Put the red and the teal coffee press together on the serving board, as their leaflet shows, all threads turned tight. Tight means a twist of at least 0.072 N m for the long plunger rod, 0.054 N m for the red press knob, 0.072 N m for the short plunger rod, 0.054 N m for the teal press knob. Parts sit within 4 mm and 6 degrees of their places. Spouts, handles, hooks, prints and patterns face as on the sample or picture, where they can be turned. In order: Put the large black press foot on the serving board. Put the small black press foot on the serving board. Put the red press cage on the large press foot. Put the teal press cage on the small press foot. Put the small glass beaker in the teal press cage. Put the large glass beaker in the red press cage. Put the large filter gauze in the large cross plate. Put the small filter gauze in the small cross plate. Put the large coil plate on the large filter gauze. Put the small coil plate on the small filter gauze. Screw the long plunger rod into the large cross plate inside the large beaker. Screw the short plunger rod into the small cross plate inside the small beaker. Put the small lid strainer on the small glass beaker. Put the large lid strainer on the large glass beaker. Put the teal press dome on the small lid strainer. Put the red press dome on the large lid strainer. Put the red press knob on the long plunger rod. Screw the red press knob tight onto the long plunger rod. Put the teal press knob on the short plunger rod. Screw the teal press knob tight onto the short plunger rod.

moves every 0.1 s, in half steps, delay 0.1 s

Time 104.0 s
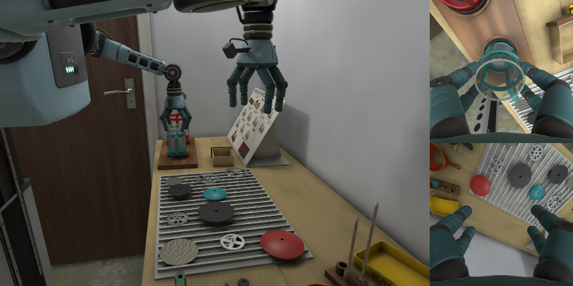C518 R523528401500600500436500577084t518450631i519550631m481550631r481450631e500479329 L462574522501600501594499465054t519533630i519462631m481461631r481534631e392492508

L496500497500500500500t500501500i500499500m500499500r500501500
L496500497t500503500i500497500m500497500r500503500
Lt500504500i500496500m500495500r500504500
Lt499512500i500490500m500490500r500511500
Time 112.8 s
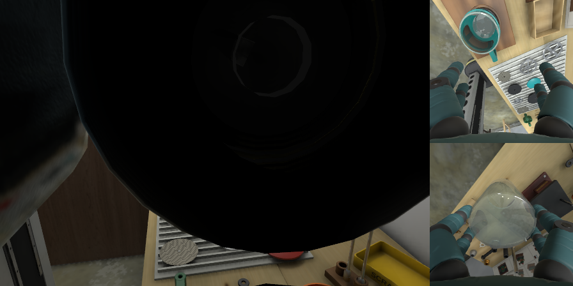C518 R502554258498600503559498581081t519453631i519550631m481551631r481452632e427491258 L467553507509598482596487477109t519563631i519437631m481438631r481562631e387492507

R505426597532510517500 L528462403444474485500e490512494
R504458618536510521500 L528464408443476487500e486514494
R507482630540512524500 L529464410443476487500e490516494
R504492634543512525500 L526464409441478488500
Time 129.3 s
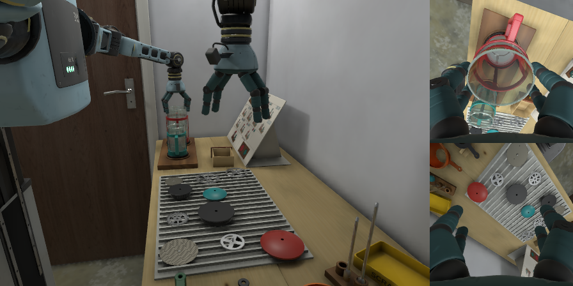C518 R511531393500600500418500558110t519437631i519563631m481563631r481437631e494461320 L457563564501600501591499541081t519547631i519451631m481450631r481549631e405491511

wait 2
L501510497t500478499i500536496m500537496r500464496
L499500498t500493501i500512501m500513501r500488501
L499498498t500501500i500499500m500499500r500501500
Lt500503500i500497500m500497500r500503500
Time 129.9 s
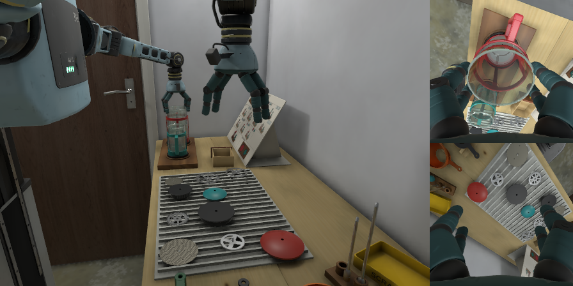C518 R511531393500600500418500558110t519437631i519563631m481563631r481437631e494461320 L458563565500600501591500541082t520548631i519450631m481450631r481549631e405491511

L498498496t500505500i500496500m500496500r500505500
Lt499512500i500491500m500491500r500510500
Lt499509500i500491500r500508500
L498496496t499504500i500497500m500497500r500504500
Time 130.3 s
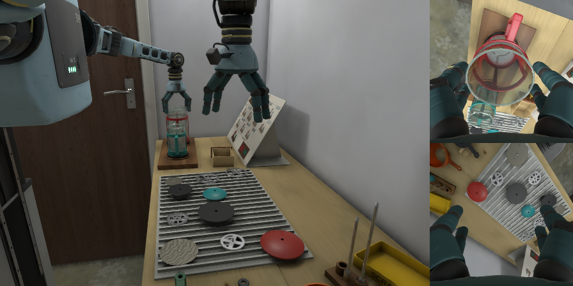C518 R511531393500600500418500558110t519437631i519563631m481563631r481437631e494461320 L458563565500600500591500541094t520555631i519444631m481444631r481555631e405491511

Lm500501500
hold
R498482496500502500500 L498480496t500495500i500510500m500507500r500495500
R498452496500508500500 L498448496i500505500m500505500
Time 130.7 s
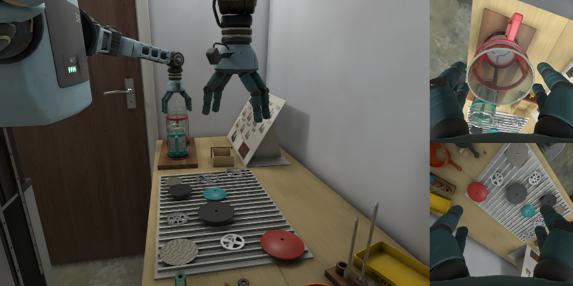C518 R511531393500600500418500558110t519437631i519563631m481563631r481437631e494461320 L458563565500600500591500541101t519559631i519441631m481441631r481559631e405491511

R498418496499516498500 L501426477500508500500t500495500i500505500m500505500r500495500
R496390497500522500500 L504424444500522500500t500495500i500504500m500505500r500495500
R496376497500526500500 L507446408500538500500r500495500
R496372497500528500500 L511478381500548500500t500493501i500511501m500511501r500489501
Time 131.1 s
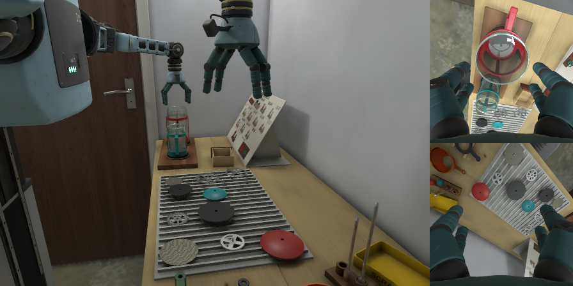C518 R511516393500600500424500565110t519437631i519563631m481563631r481437631e492456319 L458552559500600501594499534087t519552631i519448631m481448631r481552631e400489510

R498382496500526500500 L513508368500554500500t500498500i500502500m500502500r500498500
R499398498500520500500 L514524361498558501500
R499428498500514500500 L514532361498562501500e473496492
R499460498 L513534359496566502500t500501500e484502495
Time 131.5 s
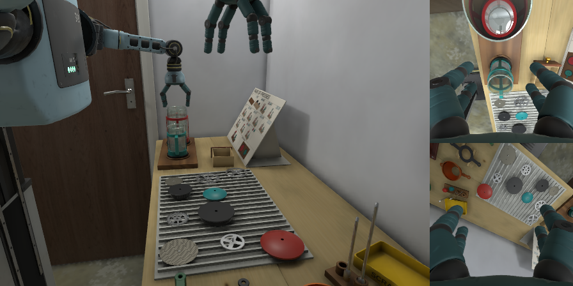C518 R511496393500600500434500575110t519437631i519563631m481563631r481437631e487449320 L461553537500600502600500503080t519549631i519452631m481452631r481548631e391486508

L514534361498570501500e495504498
L513534359498572501500i500499500e505504502
L513534359497574499500
L513534359496576500500
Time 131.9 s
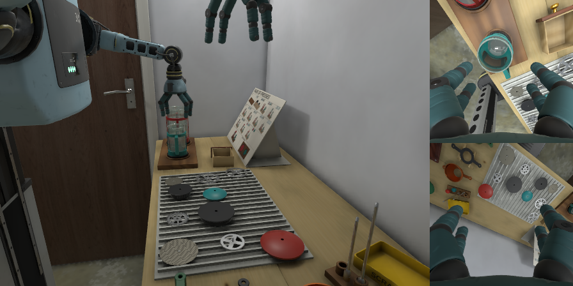C518 R512493393500600500436500577110t519437631i519563631m481563631r481437631e486448321 L464559514500600502593501462082t519549631i519451631m481451631r481549631e389486508

L514536361496578502500
L514536361498580501500
L514534361498582501500
L513534359497582499500
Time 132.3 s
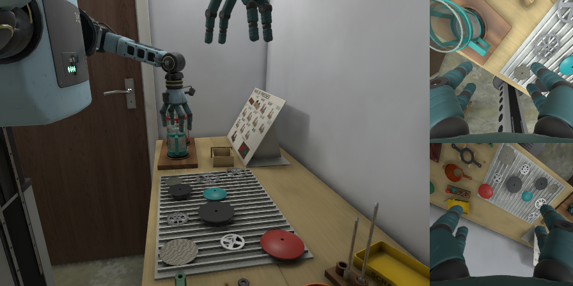C518 R512493393500600500436500577110t519437631i519563631m481563631r481437631e486448321 L466565491500600502566501424082t519550631i519451631m481451631r481549631e395487509

L513532359497582499500
L514532361497582499500
L513532364498580501500
L513534364498580501500e619552486
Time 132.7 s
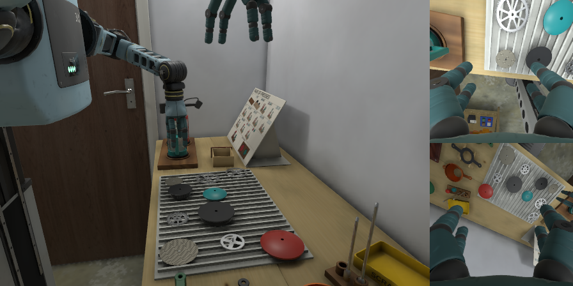C518 R512493393500600500436500577110t519437631i519563631m481563631r481437631e486447321 L469571467500600501521501402082t519550631i519451631m481451631r481549631e409493511

L513534364498580501500e626552473
L513532364499580498500e629552458
L513532364499578498500e629550444
L513532364497576499500
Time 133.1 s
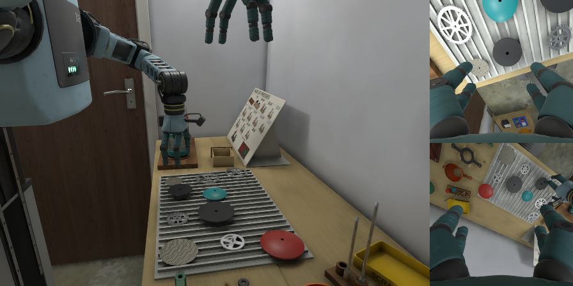C518 R512493393500600500436500577110t519437631i519563631m481563631r481437631e486447321 L472577443500600501473501404082t519550631i519451631m481451631r481549631e431502507

L513532364498574501500
L513532364498574501500
L513532364499570498500
L513532364499568498500
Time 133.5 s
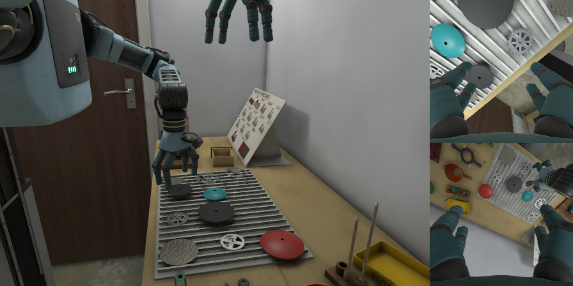C518 R512493393500600500436500577110t519437631i519563631m481563631r481437631e486448321 L475583420499600501434500425082t519550631i519451631m481451631r481549631e452511493

L513532364497564499500
L513532364497562499500
L515532367497556499500
L515530372497552499500
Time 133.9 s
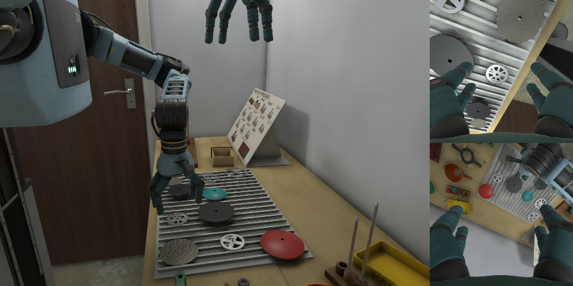C518 R512493393500600500436500577110t519437631i519563631m481563631r481437631e486448321 L477589396500600501410500456082t519550631i519451631m481451631r481549631e466517473

L513528384497544499500
L511522401497534499500
L506516431497522499500
L503508464
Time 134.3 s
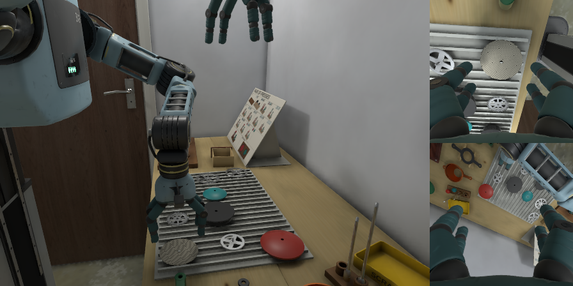C518 R512493393500600500436500577110t519437631i519563631m481563631r481437631e486448321 L479593376500600500402500481082t519549631i519451631m481451631r481549631e472520452

L502504487499504498500
hold
L499500503
hold
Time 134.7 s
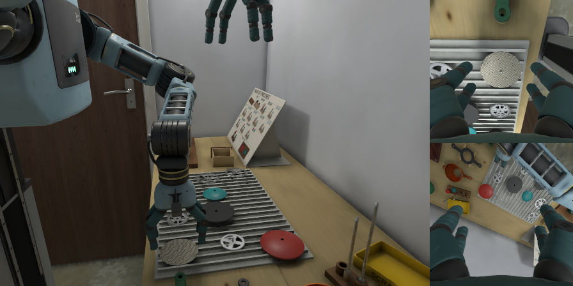C518 R512493393500600500436500577110t519437631i519563631m481563631r481437631e486448321 L480594373500600500401500484082t519549631i519451631m481451631r481549631e472521447

hold
hold
R496498502
L499500503
hold
R496500502
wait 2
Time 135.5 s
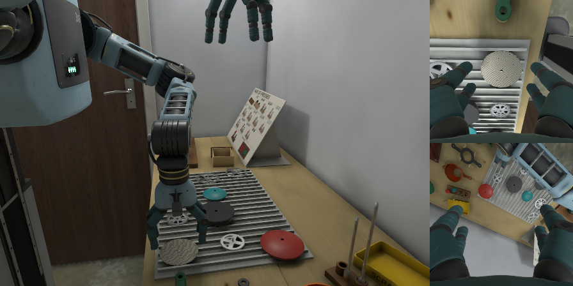C518 R512493393500600500436500577110t519437631i519563631m481563631r481437631e486447321 L480594374500600500401500484082t519549631i519451631m481451631r481549631e472521447

hold
L498504508
L494510514
L493516517501500502500
L494516514
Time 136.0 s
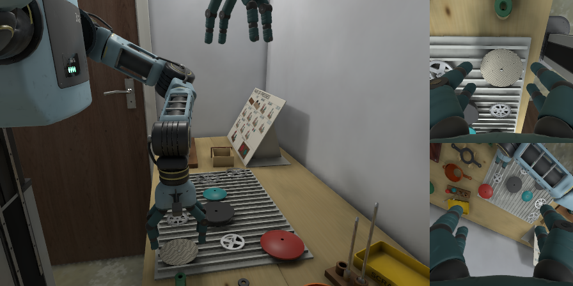C518 R511493393500600500436500577110t519437631i519563631m481563631r481437631e486448321 L480595375500600500401500484082t519549631i519451631m481451631r481549631e472521448

L497516511
L497516506
L497522504
L496526502
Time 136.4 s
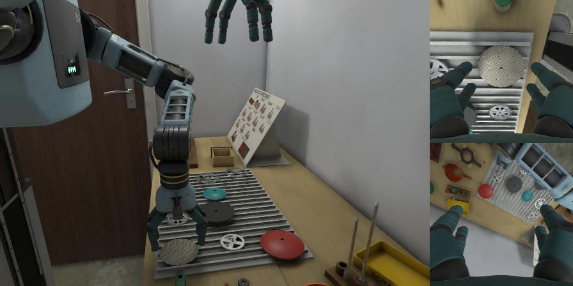C518 R511493393500600500436500577110t519437631i519563631m481563631r481437631e486448321 L479598377499600500401500484082t519549631i519451631m481451631r481549631e471522449

L498530501
L498528501
L498518501
hold
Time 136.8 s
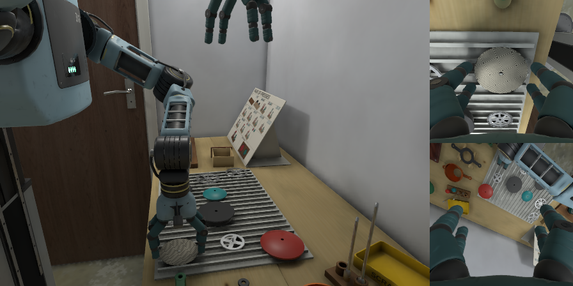C518 R511493393500600500436500577110t519437631i519563631m481563631r481437631e486448321 L479604377499600501401499484082t519549631i519451631m481451631r481549631e470524449

L498502501
hold
hold
Lt500489500i500511500m500512500r500488500
hold
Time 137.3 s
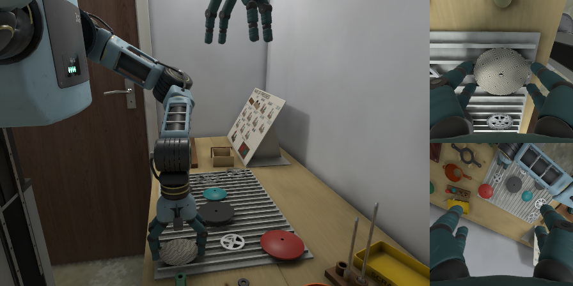C518 R511493393500600500436500577110t519437631i519563631m481563631r481437631e486448321 L479604377500600500401500484082t519549631i519451631m481451631r481549631e470524448

Lt500489500i500511500m500512500r500489500
Lt500488500i500511500m500512500r500489500
Li500512500m500506500r500490500
Lt500497499i500504499r500496499
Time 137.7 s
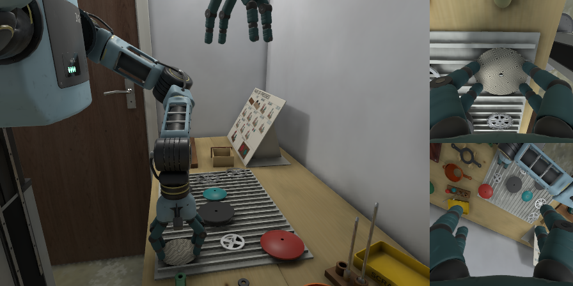C518 R511493393500600500436500577110t519437631i519563631m481563631r481437631e486448321 L479604377500600500401500484059t519537632i519461632m481462631r481536631e470524448

Lt500494499i500509499m500511499r500491499
Lt500491498i500514498m500515498r500487498
Lm500515498
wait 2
L501470506500498500500
L505444518500494500500
L519440551500488500500
